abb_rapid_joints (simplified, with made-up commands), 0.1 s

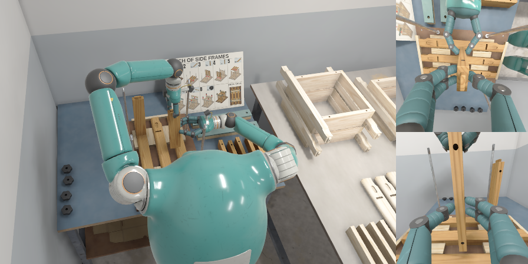R joints 38 38 -38 82 141 -57 -6, 449 -22 205, -2 100 1, 100 2 1, 18, tips 0 -22 145, 12 14 147, -12 14 147. L joints 123 39 -102 92 120 -70 69, 444 14 317, 0 -2 -100, -100 -2 0, 13, tips 0 16 145, 12 -14 146, -12 -14 146. Torso joints 484. Base. Camera -523 226 1360, 62 -21 -76, -25 -97 7
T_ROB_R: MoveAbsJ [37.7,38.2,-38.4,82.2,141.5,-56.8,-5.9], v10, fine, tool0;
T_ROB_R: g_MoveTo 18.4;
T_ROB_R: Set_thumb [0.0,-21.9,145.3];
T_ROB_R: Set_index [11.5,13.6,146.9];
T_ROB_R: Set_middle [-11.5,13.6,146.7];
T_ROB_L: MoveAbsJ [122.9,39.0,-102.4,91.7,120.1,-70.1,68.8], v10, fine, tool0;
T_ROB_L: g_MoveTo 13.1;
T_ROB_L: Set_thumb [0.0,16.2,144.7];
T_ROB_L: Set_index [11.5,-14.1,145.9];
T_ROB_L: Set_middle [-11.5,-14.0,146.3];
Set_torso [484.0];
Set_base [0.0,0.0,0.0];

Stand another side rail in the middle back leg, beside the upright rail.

T_ROB_R: MoveAbsJ [36.4,40.7,-36.5,81.8,142.1,-59.9,-6.6], v150, fine, tool0;
T_ROB_R: g_MoveTo 32.4;
T_ROB_R: Set_thumb [0.0,-29.9,145.3];
T_ROB_R: Set_index [11.5,24.6,146.9];
T_ROB_R: Set_middle [-11.5,24.7,146.7];
T_ROB_L: MoveAbsJ [122.9,39.0,-102.3,91.7,120.2,-70.2,68.8], v10, fine, tool0;
T_ROB_L: g_MoveTo 0.0;
T_ROB_L: Set_thumb [0.0,-5.5,134.3];
T_ROB_L: Set_index [11.5,2.3,139.3];
T_ROB_L: Set_middle [-11.5,2.5,138.8];
Set_base [-0.1,0.0,0.0];
